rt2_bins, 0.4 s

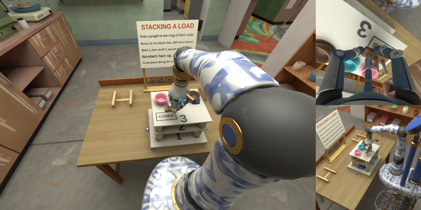R 394 14 283, 1 -1 -100, -2 100 -1, 26, tips 0 -20 145, 19 11 146, -19 11 146. Base. Head -6 49. Camera 18 144 738, 66 -7 -75, -10 -99 0

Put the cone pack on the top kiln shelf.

0 121 143 102 128 127 125 234 128 128 128 128 128 128 128 128 128 128 128 128 128 128
